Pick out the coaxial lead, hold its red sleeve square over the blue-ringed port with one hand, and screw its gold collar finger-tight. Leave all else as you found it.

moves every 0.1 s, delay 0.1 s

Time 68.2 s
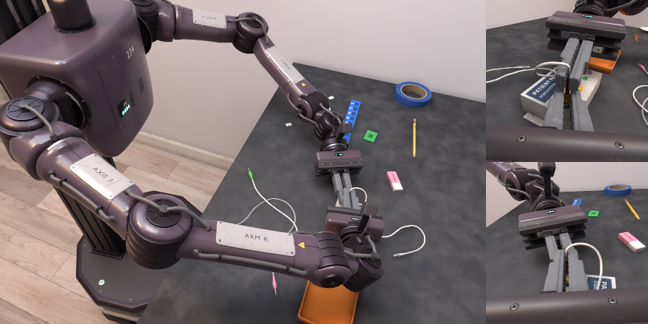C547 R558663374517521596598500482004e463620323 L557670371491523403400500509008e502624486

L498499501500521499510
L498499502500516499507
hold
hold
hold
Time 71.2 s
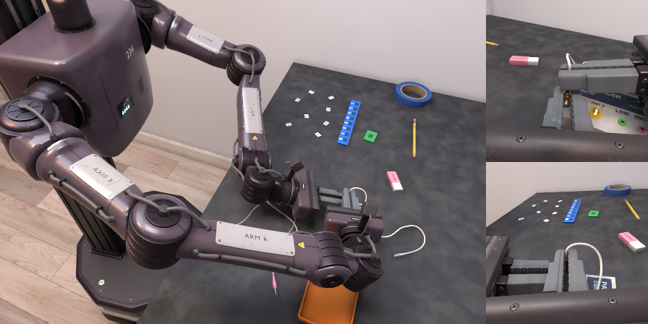C547 R558663374517521596598500482004e463621323 L558670372597523496496500400008e498632459

L500499501500507500500
L501499500500522500500
L501499500500534500500
L500499500500538499500
L500499499500538499500
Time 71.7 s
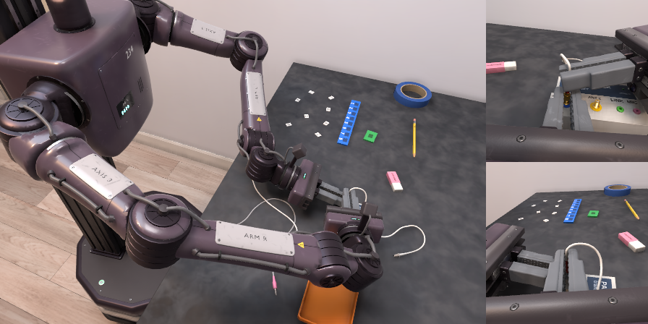C547 R558663374517522596598500482004e463621323 L558670371582522447446500416008e500629481

L499499499500538500500
L499499499500538500500
L498499499501538499500
L498499499501537499500
L498499499500536500500
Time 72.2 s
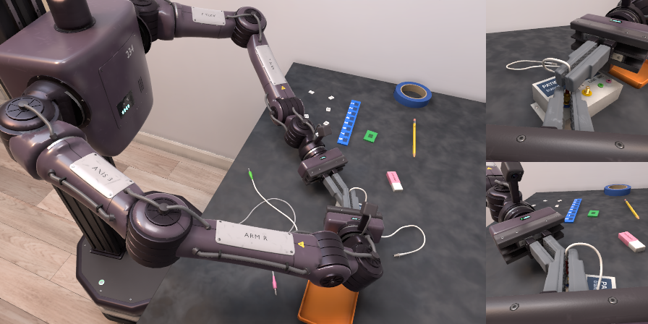C547 R558663374517522596598500482004e463621323 L558670371524522405403500475008e500621495

L498499500500534500500
L498499500500528500500
R498498500 L498499500500523499500
L498499500500521499510
R499498500 L498499500500515500507
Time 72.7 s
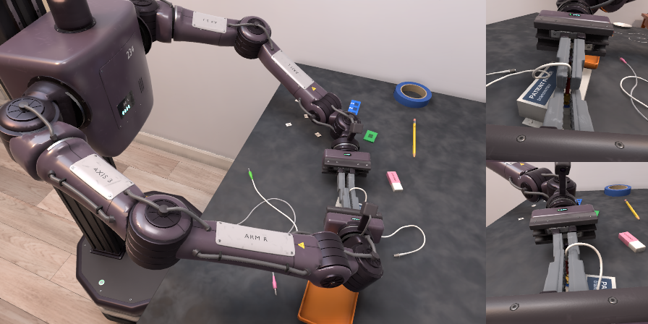C547 R558663374517521596598500482004e462620323 L557670371475522406403500525008e502624476

hold
L498499501
hold
R499498501
hold
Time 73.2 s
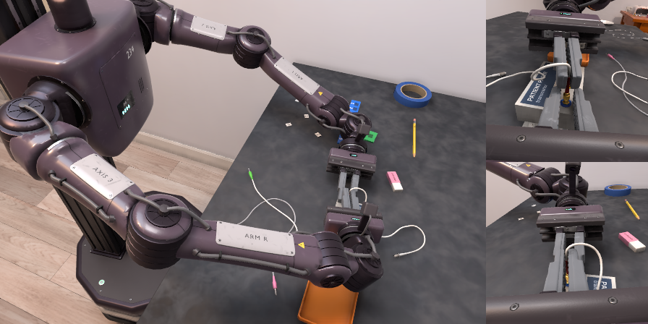C547 R558663374517521596598500482004e463620323 L557670371474522406404500527015e502625472

L499499500501494499500
L500499500501485499500
L499498502501480500500
L499498502502478500500
L500499501502473500500
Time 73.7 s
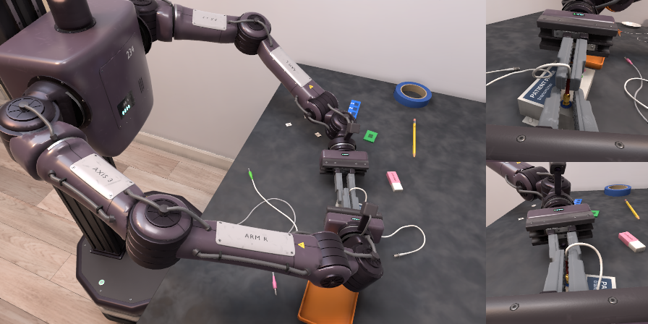C547 R558663374517522596598500482004e462620323 L557670371501525403400500499015e502620487

R499498500 L501500500502467500500
L501499501502464500500
L501499502501462500500
L502499502500461500500
L501499501499461500500
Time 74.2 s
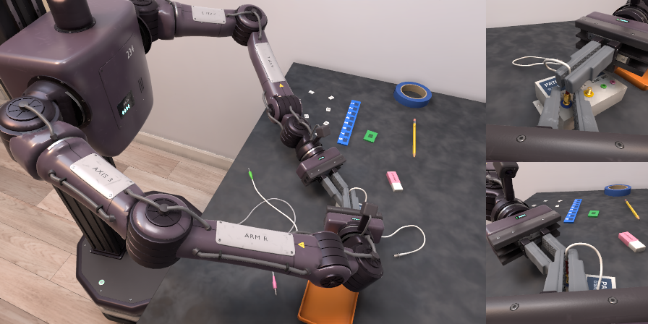C547 R558663374517522596598500482004e463621323 L558670371567527430428500431015e500622493

L501499501499460499500
L500499501499460498500
L500500502499461497500
L499500502499462497485
L498499501499474498500
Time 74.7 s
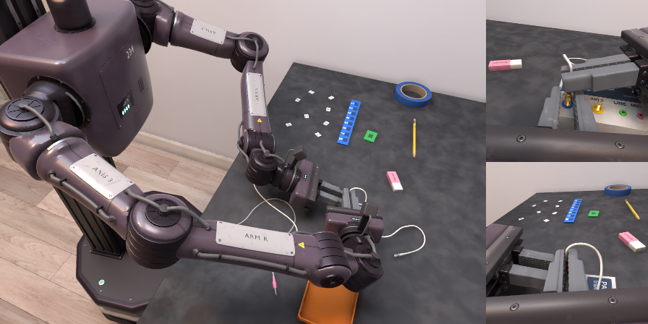C547 R558663374517521596598500482004e463621323 L559670372596524486486500401015e500631465

L498498501500489499500
R499498501
L500499502
hold
L500499501500501499500
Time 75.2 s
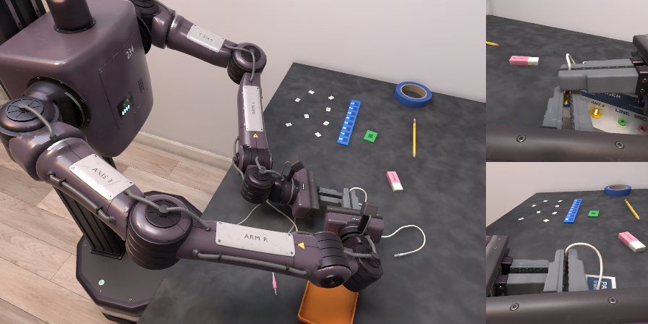C547 R558663374517521596598500482004e463621323 L558670372597523495495500400008e499631460

L501499501500513499500
R499498500 L501499500500529500500
L501499500500538500500
R499498501 L500499499500538500500
L500499499500538500500
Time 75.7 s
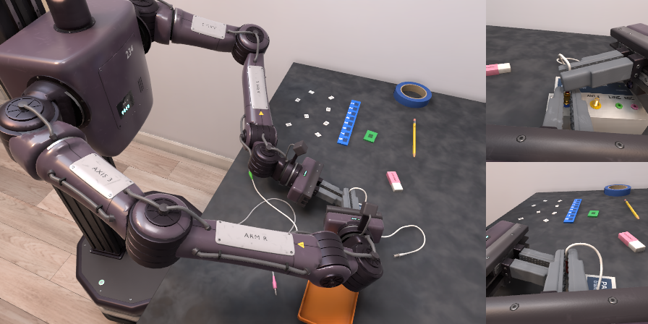C547 R558663374518522596598500482004e463621323 L558670371582523447446500416008e501625484

L499499499500538499500
L499499499500538499500
L498499499500538500500
L498499499501536500500
L498499499501535499500
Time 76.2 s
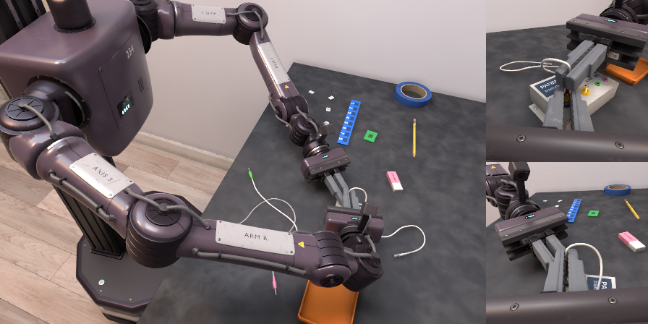C547 R558663374517522596598500482004e463621323 L558670371524522406403499475008e501618493

R499498500 L498499499500531499500
L498499499500525499500
L498499499500522499500
L498499500500519500510
L498499500500511500507
